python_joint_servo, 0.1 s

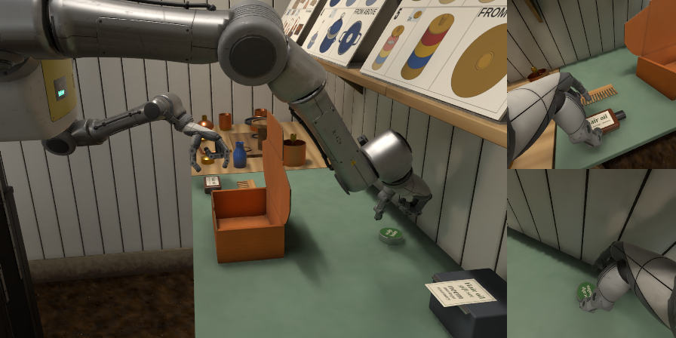R joints 88 25 -142 58 75 11 97, 831 -105 864, -8 42 -91, 99 12 -3, 44, tips 12 9 134, 16 93 135, 6 47 80, -11 43 71. L joints -17 31 -5 135 34 -63 27, 438 296 859, 7 -38 -92, -100 2 -9, 41, tips 13 -11 130, 16 -91 131, 7 -47 81, -11 -43 71. Torso joints 781. Base. Camera 370 -945 1304, 15 93 -35, 99 -16 -1
right.servo_j([1.528, 0.437, -2.485, 1.015, 1.302, 0.199, 1.692])
right.gripper.move(0.044)
right.move_thumb(0.012, 0.009, 0.134)
right.move_index(0.016, 0.093, 0.135)
right.move_middle(0.006, 0.047, 0.080)
right.move_ring(-0.011, 0.043, 0.071)
left.servo_j([-0.296, 0.544, -0.083, 2.353, 0.601, -1.108, 0.464])
left.gripper.move(0.041)
left.move_thumb(0.013, -0.011, 0.130)
left.move_index(0.016, -0.091, 0.131)
left.move_middle(0.007, -0.047, 0.081)
left.move_ring(-0.011, -0.043, 0.071)
torso.move(0.781)
base.move(0.000, 0.000, 0.000)

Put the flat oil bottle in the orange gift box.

right.servo_j([1.528, 0.431, -2.494, 1.009, 1.300, 0.204, 1.703])
right.move_thumb(0.011, 0.009, 0.134)
right.move_ring(-0.011, 0.043, 0.072)
left.servo_j([-0.298, 0.541, -0.085, 2.351, 0.598, -1.104, 0.462])
left.gripper.move(0.042)
left.move_thumb(0.012, -0.011, 0.129)
left.move_middle(0.006, -0.047, 0.081)
